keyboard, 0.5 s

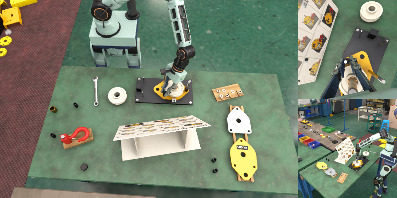R 72 1011 542, -30 93 -23, -60 0 80, 19. Base. Camera 1096, -2 90 44, 100 2 0

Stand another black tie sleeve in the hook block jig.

> f21 x4
